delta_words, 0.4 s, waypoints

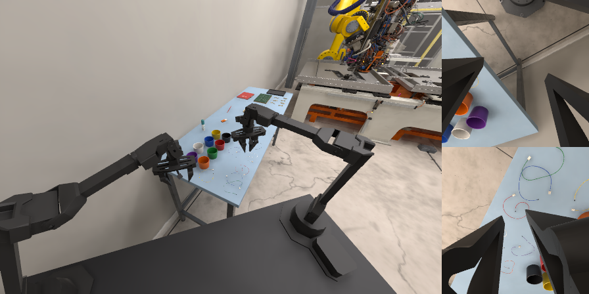R 125 450 538, 4 100 1, -96 4 -28, 24. L -166 480 377, 1 100 2, -97 2 -26, 66. Camera 668, 0 63 78, 100 0 0

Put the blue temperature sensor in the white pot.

R left 73 down 136 away 15 cw 14 tipleft 1
